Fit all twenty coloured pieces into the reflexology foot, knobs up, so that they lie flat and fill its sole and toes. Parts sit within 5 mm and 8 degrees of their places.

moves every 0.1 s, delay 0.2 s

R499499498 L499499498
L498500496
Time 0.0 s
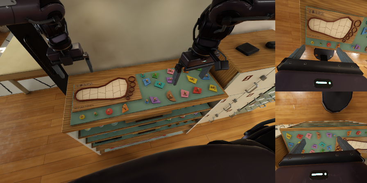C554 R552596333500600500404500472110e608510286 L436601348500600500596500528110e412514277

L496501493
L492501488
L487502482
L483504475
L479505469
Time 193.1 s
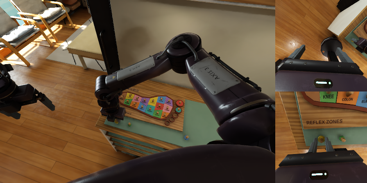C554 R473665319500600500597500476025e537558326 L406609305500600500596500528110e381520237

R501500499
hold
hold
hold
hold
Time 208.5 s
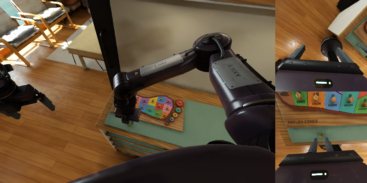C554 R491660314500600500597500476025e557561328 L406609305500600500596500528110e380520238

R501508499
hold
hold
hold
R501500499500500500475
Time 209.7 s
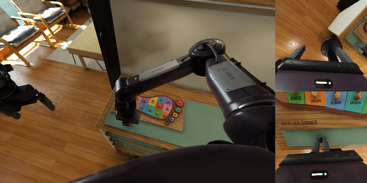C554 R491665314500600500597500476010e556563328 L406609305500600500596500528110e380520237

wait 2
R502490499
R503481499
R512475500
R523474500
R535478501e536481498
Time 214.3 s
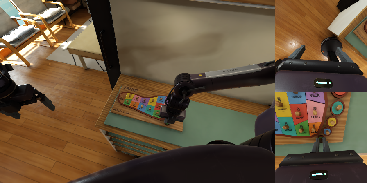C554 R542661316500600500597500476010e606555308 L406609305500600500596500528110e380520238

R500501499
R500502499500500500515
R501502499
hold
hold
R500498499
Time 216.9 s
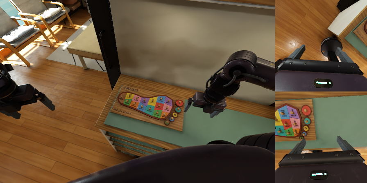C554 R574637317500600500597500476110e628554270 L406609305500600500596500528110e380520238

hold
hold
hold
hold
hold
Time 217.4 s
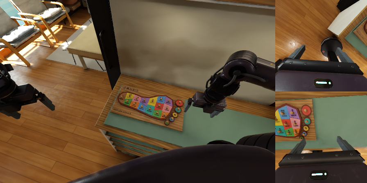C554 R574637317500600500597500476110e628554270 L406609305500600500596500528110e380520238

done
